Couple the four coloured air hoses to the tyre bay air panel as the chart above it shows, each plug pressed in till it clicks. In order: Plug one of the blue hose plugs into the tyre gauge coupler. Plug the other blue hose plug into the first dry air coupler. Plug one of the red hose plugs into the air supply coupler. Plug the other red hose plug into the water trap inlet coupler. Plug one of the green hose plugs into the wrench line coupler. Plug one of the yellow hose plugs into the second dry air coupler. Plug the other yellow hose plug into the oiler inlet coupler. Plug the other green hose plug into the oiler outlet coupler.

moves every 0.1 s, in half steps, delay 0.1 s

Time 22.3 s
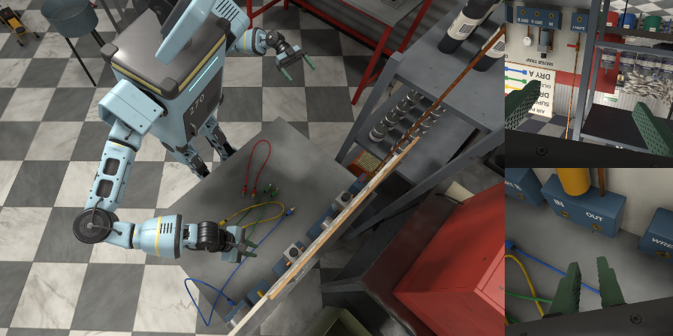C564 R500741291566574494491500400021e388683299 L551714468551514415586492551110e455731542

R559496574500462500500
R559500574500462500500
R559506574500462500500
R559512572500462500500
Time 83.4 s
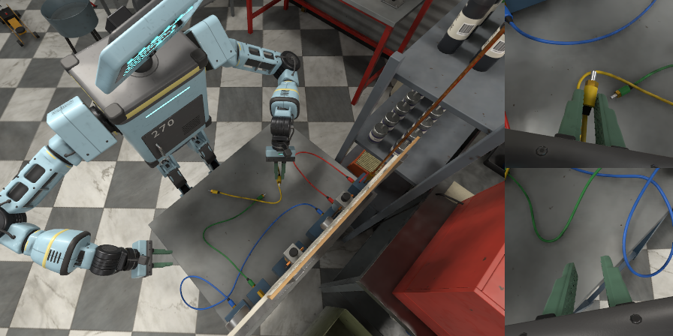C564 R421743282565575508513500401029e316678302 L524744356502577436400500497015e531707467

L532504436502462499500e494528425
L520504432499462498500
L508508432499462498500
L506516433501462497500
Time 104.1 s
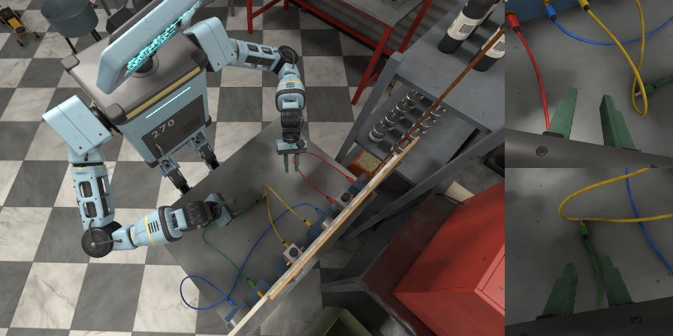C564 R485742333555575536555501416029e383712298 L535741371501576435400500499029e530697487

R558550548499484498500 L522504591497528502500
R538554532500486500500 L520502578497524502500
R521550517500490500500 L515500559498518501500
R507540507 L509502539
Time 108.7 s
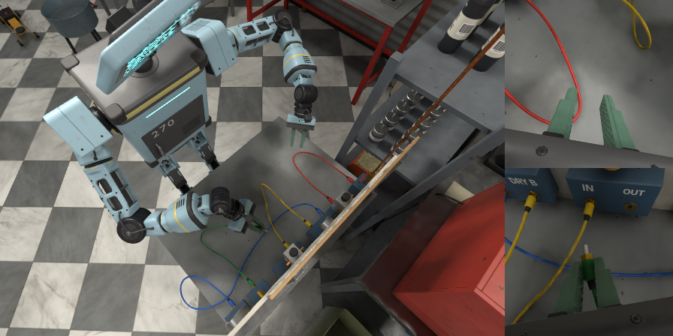C564 R502747305558575470454500411015e396722310 L541742394487575435402500519029e526680501

R515534454500538500500e532502520
R520534458500536500500
R520534465498528501500
R519530471498518501500
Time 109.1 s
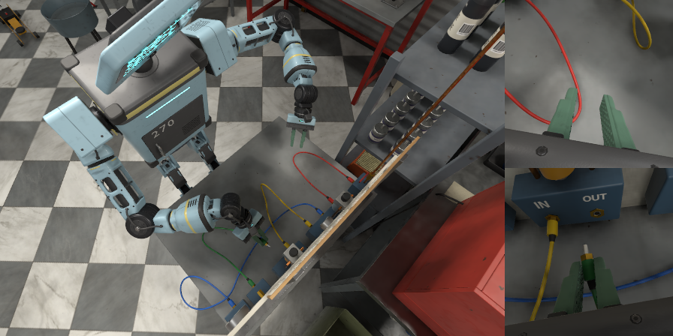C564 R505755295548576456432500427015e404722315 L541743394487575435402500519029e526680501

R518526476500510500500
R514520481
R509510492
hold
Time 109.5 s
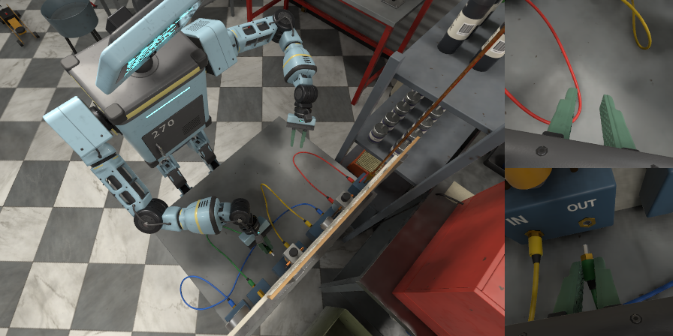C564 R509760290544576452427500432015e407721317 L541742394487575435402500519029e526680501

R500500500
hold
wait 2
R502494492
R502490484
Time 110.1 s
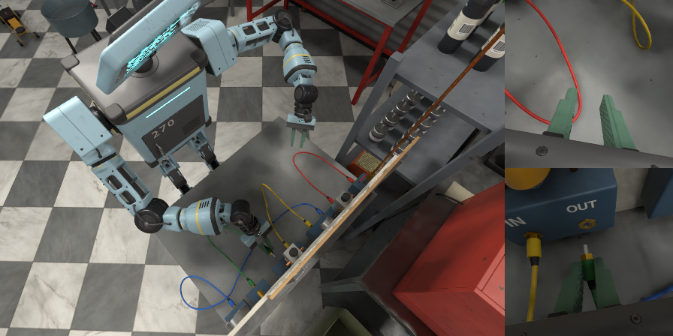C564 R509760290545576452427500432015e407721317 L541743394487575435402500519029e526680501

R502490482501502502500
R503494483
R508494487
R509498492
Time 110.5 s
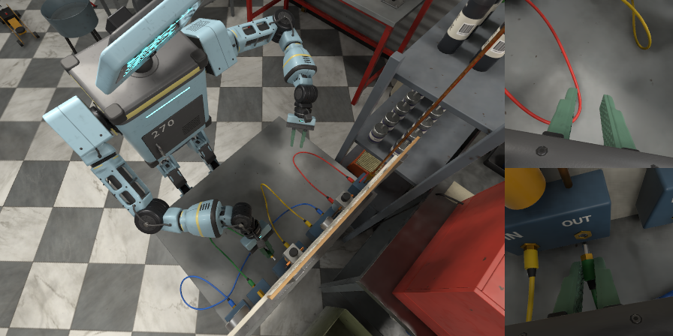C564 R510758286544576452426500432015e409719316 L541743394487575435402500519029e526680501

R509500492
R509500492
R509500489
R511500488
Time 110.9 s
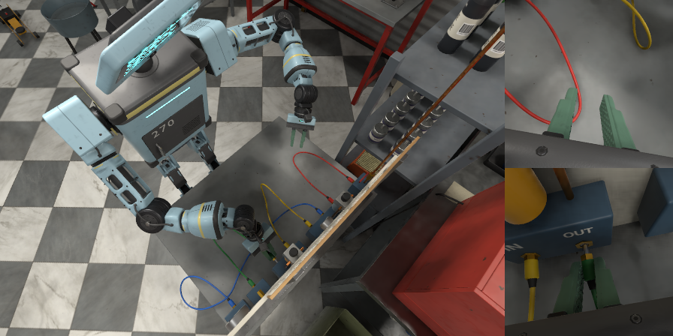C564 R512758284544576452426500432015e411718317 L541742394487575435402500519029e526680501

R513500487
R515500483
R515500483
R518500481
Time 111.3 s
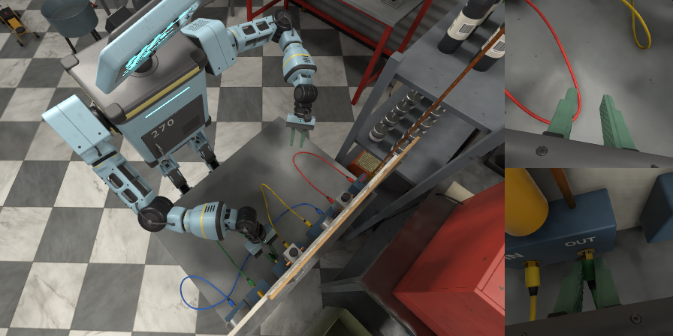C564 R513758282543577453426500432015e414716317 L540742394487575435402500520029e526680501

R518500481
hold
hold
hold
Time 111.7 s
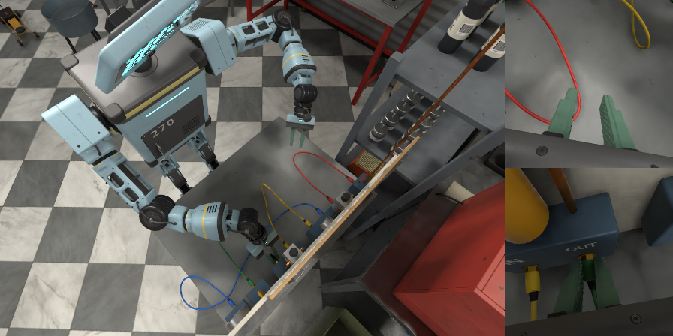C564 R514758282542578453426500433015e415715318 L540742395487575435402500520029e526680501

R504500492
R499500498
R498498501
R497498502
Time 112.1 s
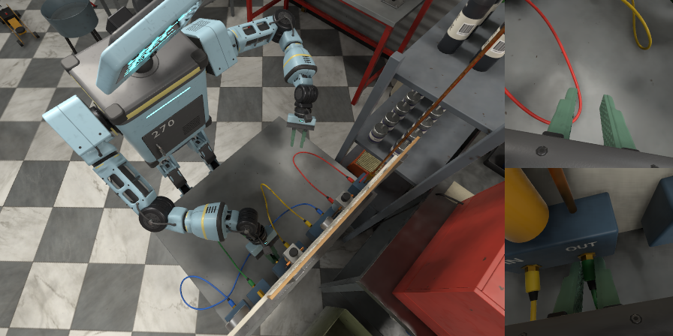C564 R514758282543577453426500432015e413716317 L541742394487575435402500519029e526680501

hold
hold
R498500501
hold
hold
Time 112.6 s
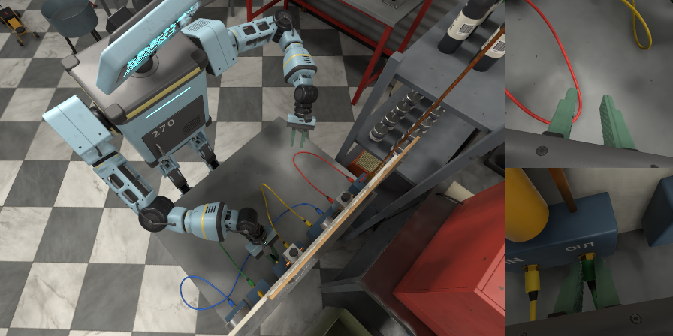C564 R514758282544576453427500432015e413716317 L541742394487575435402500520029e526680501

hold
R500500500
hold
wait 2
R500500500500500500515
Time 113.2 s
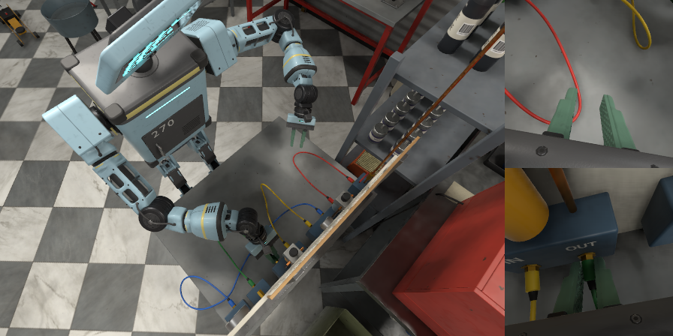C564 R514758282544576452426500432015e413716317 L541743394487575435402500520029e526680501

hold
hold
hold
hold
R487488509500498500500
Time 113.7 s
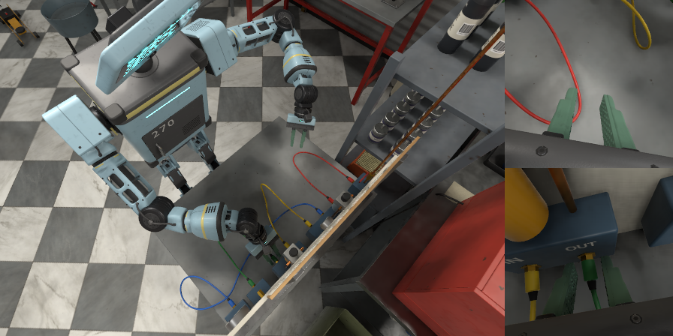C564 R514758282544576452426500432030e413716317 L541743394487575435402500520029e526680501

R469472523500496500500
R446460526500490500500
R426454525500478500500
R410458516500470500500
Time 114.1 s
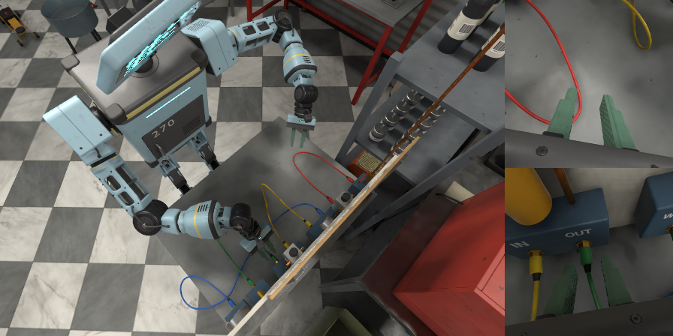C564 R507753286546576454429500429030e406719314 L541743394487575435402500520029e526680501

R402464507500466500500
R401472498500466500500e382486451
R400476494500468500500
R398482491503468501500
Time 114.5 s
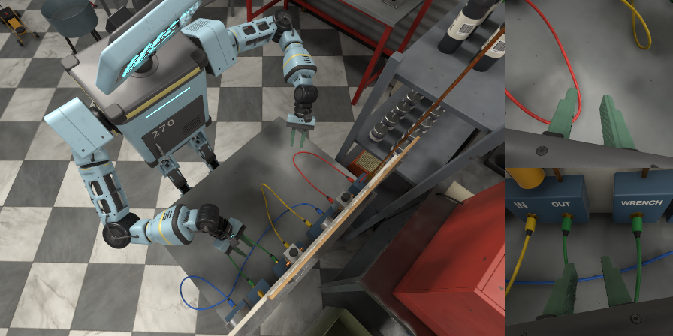C564 R487744288556576466448500414030e381720303 L541742394487575435402500520029e526680501

R398488491503466501500
R397492489500466500500
R395496490500468500500
R395500490502468499500
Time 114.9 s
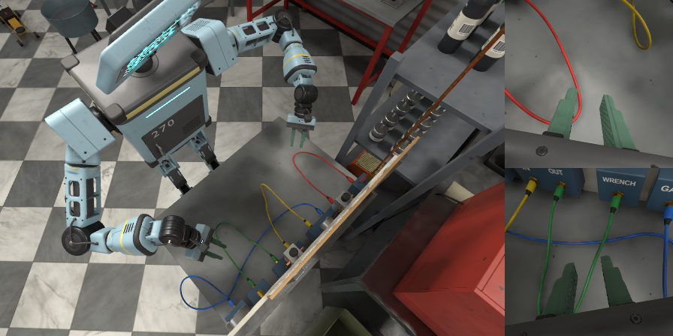C564 R461741286563576482474499404030e347709298 L541742394487575435402500520029e526680501

R395502490502466499500
R392504490502466499500
R394506491502468499500
R405504491502472499500
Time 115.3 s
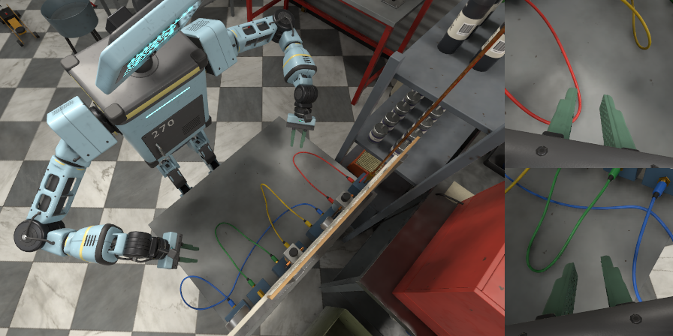C564 R438742284566576499498500400030e324691300 L541742394487575435402500520029e526680501

R424502490502476499500
R445504493502484499500
R463504495
R479502497
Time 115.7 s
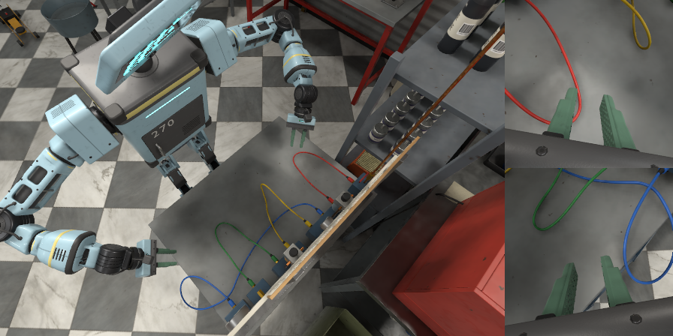C564 R423742282566575509513500401030e316681303 L541743394487575435402500519029e526680501

hold
hold
hold
hold
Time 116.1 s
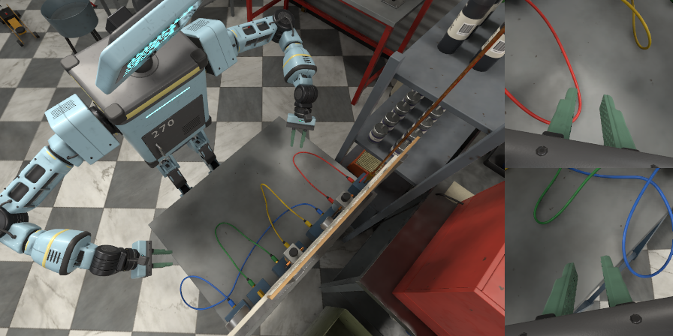C564 R421742282566575509513500401030e316680303 L541743394487575435402500519029e526680501

hold
hold
hold
hold
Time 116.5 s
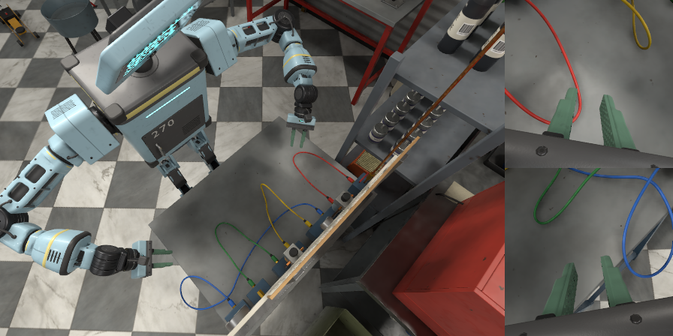C564 R421742282566575509513500401030e316680303 L541742394487575435402500520029e526680501

hold
hold
hold
hold
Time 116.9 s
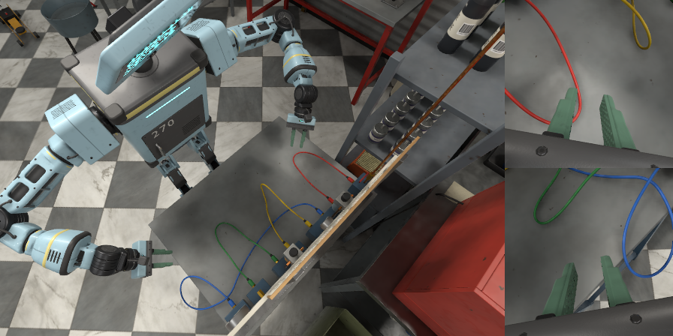C564 R421742282566575509513500401030e316680303 L541742394487575435402500520029e526680501

done
